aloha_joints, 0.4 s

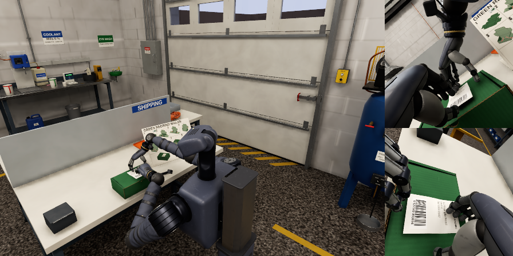R joints 77 10 -45 40 77 -81 -39, 701 -80 897, -10 6 -99, 48 87 0, 66, tips 15 7 124, 21 87 125, 3 88 125, -13 87 121, -28 89 109. L joints 39 6 -52 109 -21 -72 49, 597 -47 919, 66 -10 -74, -73 13 -67, 17, tips 15 -31 125, 21 -62 126, 3 -63 125, -12 -63 121, -28 -65 109. Torso joints 581. Base. Camera -480 651 1739, 63 -68 -38, -74 -67 -2
[0.689, 0.111, -0.914, 1.901, -0.375, -1.262, 0.853, 0.18, 0.015, -0.031, 0.125, 0.021, -0.062, 0.126, 0.003, -0.063, 0.125, -0.012, -0.063, 0.121, -0.028, -0.065, 0.109, 1.344, 0.181, -0.778, 0.692, 1.336, -1.406, -0.683, 0.69, 0.015, 0.007, 0.124, 0.021, 0.087, 0.125, 0.003, 0.088, 0.125, -0.013, 0.087, 0.121, -0.028, 0.089, 0.109, 0.581, 0.000, 0.000, 0.000]

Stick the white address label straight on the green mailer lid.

[0.700, 0.116, -0.923, 1.889, -0.369, -1.258, 0.868, 0.17, 0.015, -0.030, 0.125, 0.021, -0.063, 0.126, 0.004, -0.062, 0.125, -0.012, -0.063, 0.122, -0.028, -0.065, 0.109, 1.350, 0.168, -0.786, 0.654, 1.330, -1.408, -0.695, 0.71, 0.015, 0.007, 0.124, 0.021, 0.087, 0.125, 0.002, 0.093, 0.127, -0.012, 0.087, 0.121, -0.028, 0.089, 0.110, 0.580, 0.000, 0.000, 0.000]
